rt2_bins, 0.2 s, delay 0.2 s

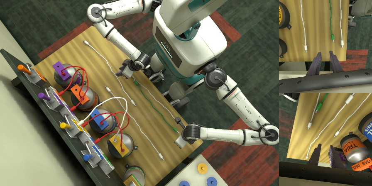R 367 -113 167, 39 -34 -86, 84 51 18, 32. L 277 400 156, 7 6 -100, -97 -22 -8, 32. Base. Camera 485 299 1354, -12 -20 -97, -85 53 0

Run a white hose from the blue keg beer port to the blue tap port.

0 112 122 100 114 136 104 192 104 127 100 153 141 127 192 128 128 128
